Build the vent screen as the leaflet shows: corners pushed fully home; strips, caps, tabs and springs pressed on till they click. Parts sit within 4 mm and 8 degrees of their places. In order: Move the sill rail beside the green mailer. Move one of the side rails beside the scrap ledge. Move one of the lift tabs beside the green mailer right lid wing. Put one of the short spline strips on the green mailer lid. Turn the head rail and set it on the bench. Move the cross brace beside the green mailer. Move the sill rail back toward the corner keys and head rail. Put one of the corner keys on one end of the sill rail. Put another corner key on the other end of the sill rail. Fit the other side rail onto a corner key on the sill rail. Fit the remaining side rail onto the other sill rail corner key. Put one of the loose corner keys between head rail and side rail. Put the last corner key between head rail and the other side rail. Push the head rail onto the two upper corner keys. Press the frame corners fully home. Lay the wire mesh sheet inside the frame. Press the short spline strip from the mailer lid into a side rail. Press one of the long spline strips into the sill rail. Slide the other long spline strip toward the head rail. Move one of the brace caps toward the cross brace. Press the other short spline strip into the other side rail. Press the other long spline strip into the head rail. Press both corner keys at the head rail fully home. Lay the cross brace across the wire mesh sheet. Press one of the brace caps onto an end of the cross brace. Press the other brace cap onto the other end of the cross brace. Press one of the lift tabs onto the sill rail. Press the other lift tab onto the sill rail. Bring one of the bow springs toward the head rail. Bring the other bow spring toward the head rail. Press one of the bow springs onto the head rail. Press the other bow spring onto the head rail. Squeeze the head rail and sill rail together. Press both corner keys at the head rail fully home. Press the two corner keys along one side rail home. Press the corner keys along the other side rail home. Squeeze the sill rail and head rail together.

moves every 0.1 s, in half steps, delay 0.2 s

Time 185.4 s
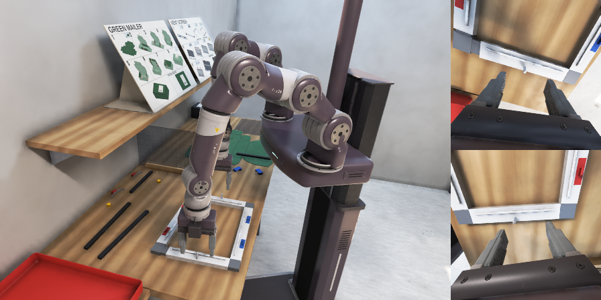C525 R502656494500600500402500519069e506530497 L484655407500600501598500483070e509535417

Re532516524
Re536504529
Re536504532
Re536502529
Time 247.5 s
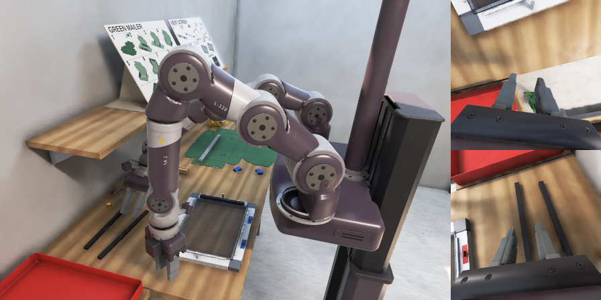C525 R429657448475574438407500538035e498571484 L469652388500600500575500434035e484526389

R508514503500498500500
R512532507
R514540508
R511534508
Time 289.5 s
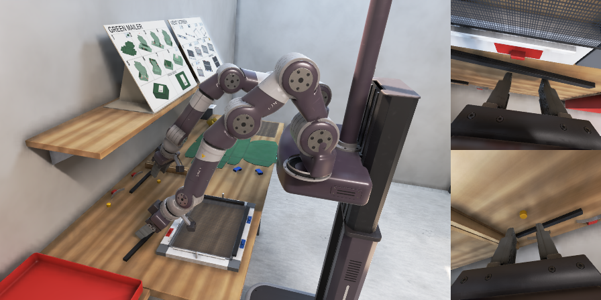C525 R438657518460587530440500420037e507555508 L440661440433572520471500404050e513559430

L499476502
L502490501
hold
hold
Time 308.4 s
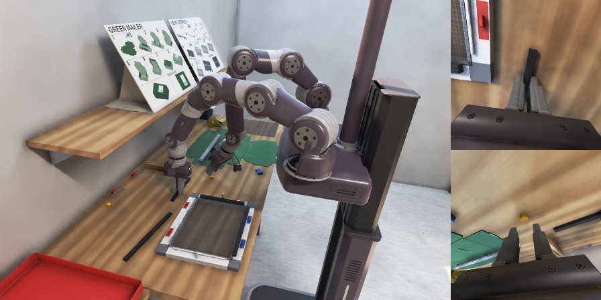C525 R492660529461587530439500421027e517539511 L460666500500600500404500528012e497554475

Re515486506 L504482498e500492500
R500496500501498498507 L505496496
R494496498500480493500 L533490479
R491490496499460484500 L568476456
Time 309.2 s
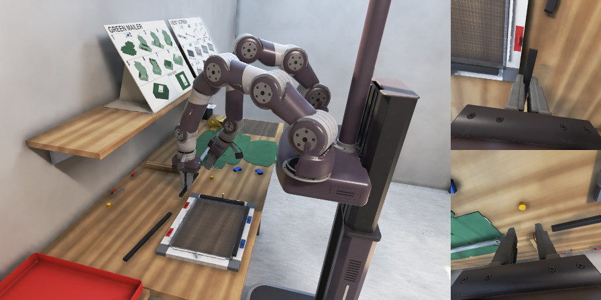C525 R490652528464592518469506405034e521530519 L474655490499600500404499526012e503535469

R489500494501442481500 L524492386498470499500
R489500494503442482500 L522494387498470499500
R494500495503442482500 L519496397498472499500
R492498497503444485500 L517496410498474499500
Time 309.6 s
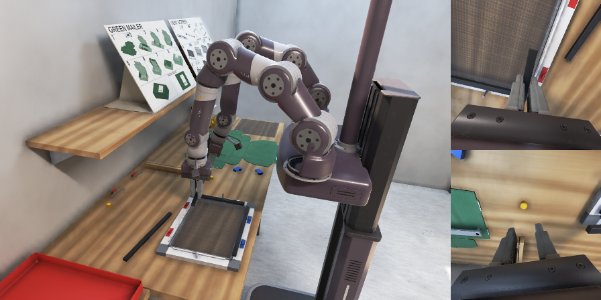C525 R488652527473596505511509401034e521529524 L481652468500600501400500509012e502529456

R493498500503444485500 L513496428498480499500
R491498498503442485500 L512496444499484502500
R492498497503440485500 L509498464499490502500
R493498500506438485500
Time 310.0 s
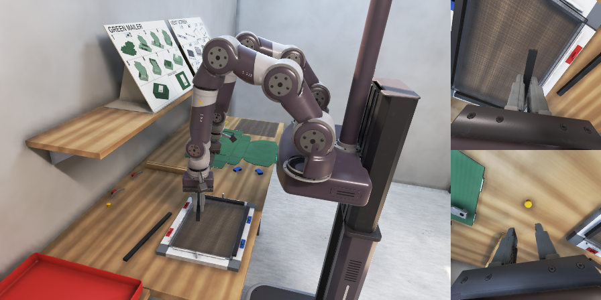C525 R486652527485599499555507417034e521531526 L484651450500600501400500492012e501527446

R493500500506444485500
R494500501505450486500
R496498502504460491500 L503498500
R497498500503470492500
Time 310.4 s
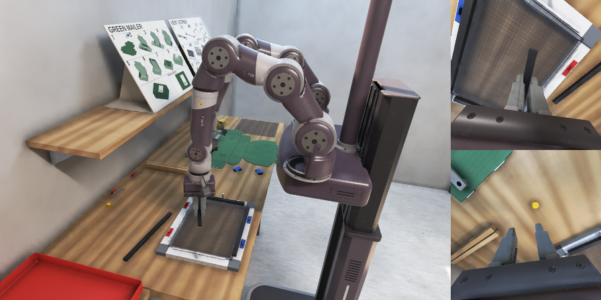C525 R484652527496600498582503443034e518533526 L485651448500600500400500490012e500527444

R498498499502482497500
hold
hold
R502498501500500500500
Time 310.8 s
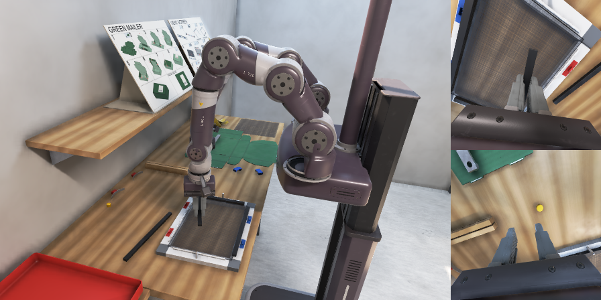C525 R483652527500600500592500460034e518534525 L485651448500600500400500490012e501526444

hold
hold
L502500501
hold
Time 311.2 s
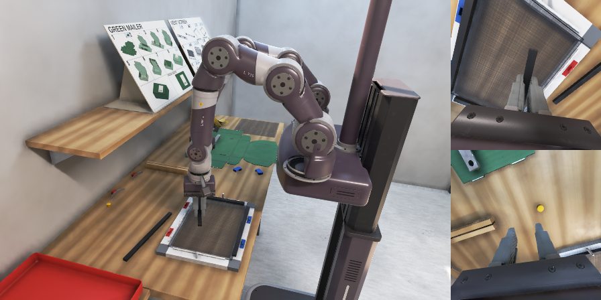C525 R483652527500600500592500460034e518534525 L485651448500600500400500490012e501527444

hold
hold
B500501500
B499507500
B497518500
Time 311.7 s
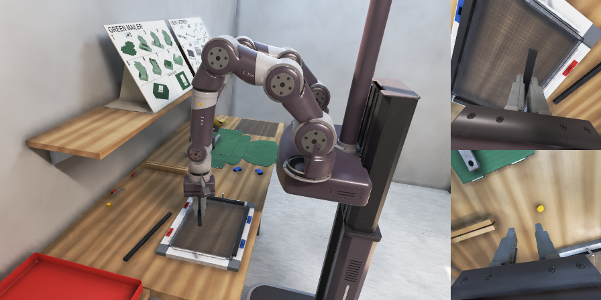C525 R483652527500600500592500460034e517534525 L485652448500600500400500490012e500527444

B496530499
B494541499
B493550499
B491557500
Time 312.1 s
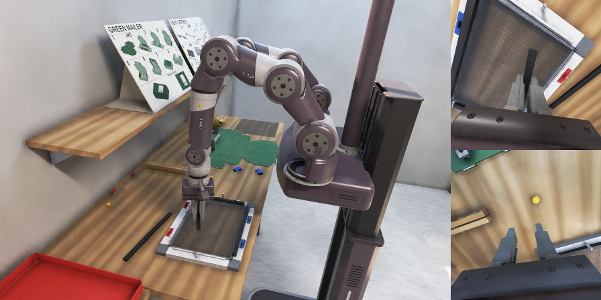C525 R482652517500600500592500460034e516534514 L484651438500600500400500490012e499527433

B491563499
B490566499
B490568499
B490568499
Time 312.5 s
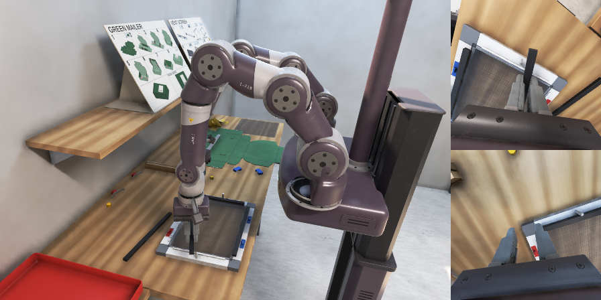C525 R479652491500600500591500460034e514534489 L481651412500600500400500491012e496527408

B491566499
B491561499
R503500502 B492555500
B493547500
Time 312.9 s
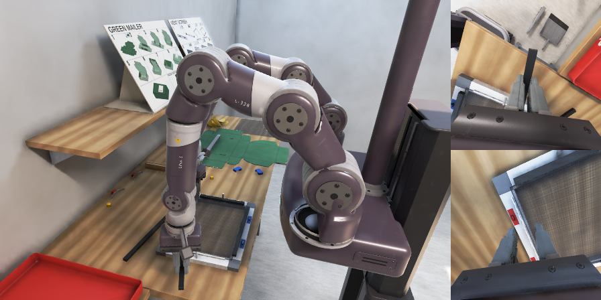C525 R476652463500600500591500459034e511534462 L477652384500600501400500491012e493527381

B494538500
B496527499
B498515499
hold
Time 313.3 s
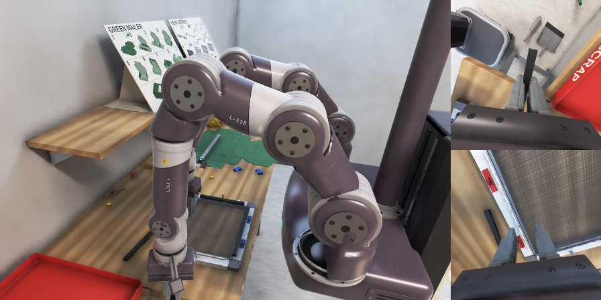C525 R474652446500600500591500459034e509534445 L475652368500600501400500491012e491527365

hold
hold
L501498498
hold
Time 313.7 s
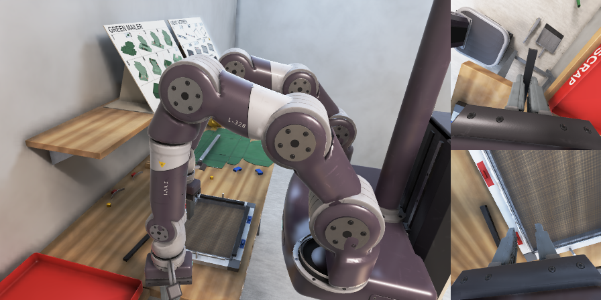C525 R474653446500600500591500459034e509534444 L475651368500600500400500491012e491527364

hold
hold
hold
R481500509
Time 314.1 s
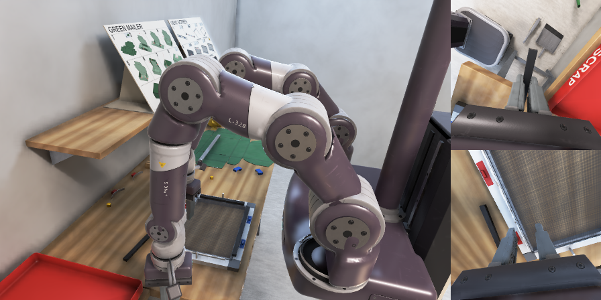C525 R474652446500600500591500459034e509534444 L475652367500600500400500491012e491527363

R456500512
R434500518
R423502520
R426510520
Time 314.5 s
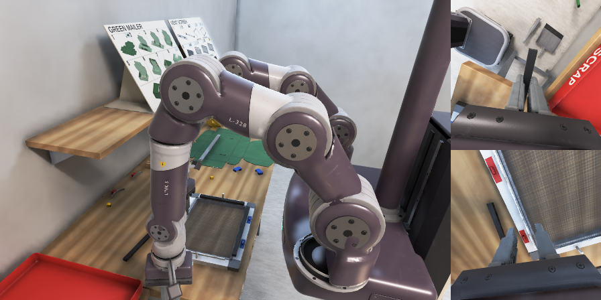C525 R466653448501600500591499459034e506538445 L475651367500600500400500491012e491527363

R441520516
R466528509
R488530503
R500520500
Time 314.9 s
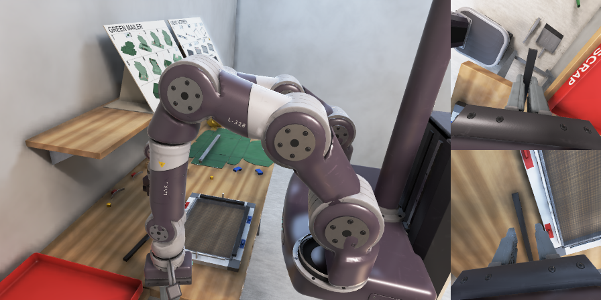C525 R453657451501600500591499459034e501549447 L475652367500600500400500491012e491527363

hold
R503498500499498502500
hold
R502498501
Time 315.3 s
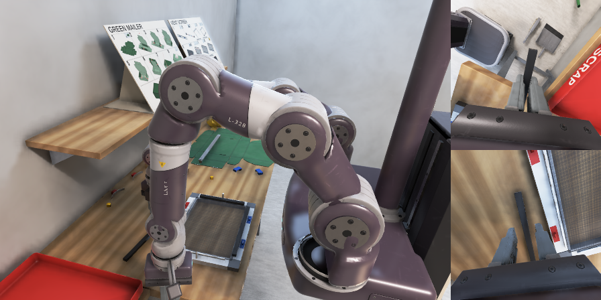C525 R453659451500600500592500460034e500551447 L475652367500600500400500491012e491527363

R501500498
R493504482
R486510462
R478514446
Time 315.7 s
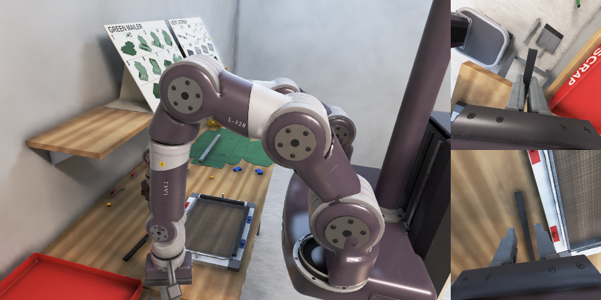C525 R452660449500600500592500460034e500551446 L475652367500600500400500491012e491527363

R476520442
R479526457
R491532476
R498526493
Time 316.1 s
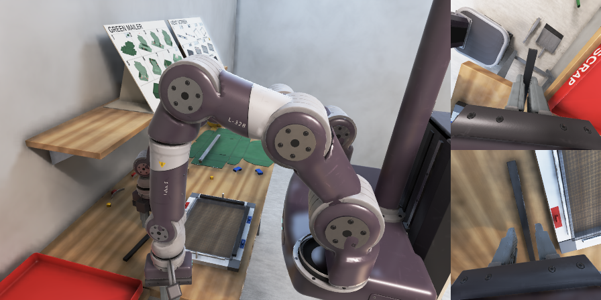C525 R448664440501600500592499460034e498559440 L475652367500600500400500491012e491527363

R501516498
R502506501
hold
hold
